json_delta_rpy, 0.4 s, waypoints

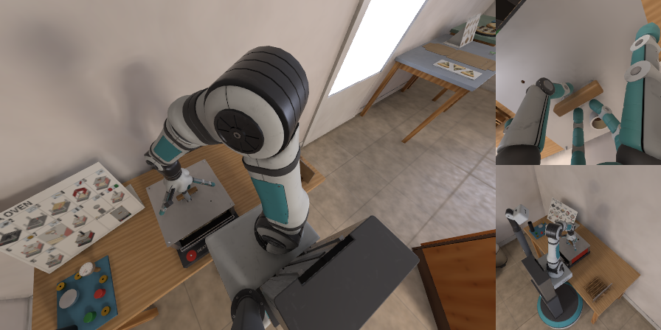R 392 214 196, -1 2 -100, 100 4 -1, 37, tips 0 -27 147, 111 -36 131, 16 22 147, -16 21 147, -110 -36 131. Base. Camera 2 150 844, 47 -30 -83, -53 -85 0

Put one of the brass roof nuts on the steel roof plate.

{"arm": {"position": {"x": 0.2, "y": 0.1, "z": 38.0}, "grip": 0.23, "thumb": {"thumb_x": 0.0, "thumb_y": 0.2, "thumb_z": 0.1}, "index": {"index_x": 3.0, "index_y": -1.0, "index_z": -3.0}, "middle": {"middle_x": -0.3, "middle_y": -0.1, "middle_z": 0.1}, "ring": {"ring_x": 0.1, "ring_y": -0.3, "ring_z": 0.1}, "little": {"little_x": -2.3, "little_y": -0.3, "little_z": -1.9}}, "base": {"forward": 0.0, "left": 0.1, "turn_left": 0.0}}
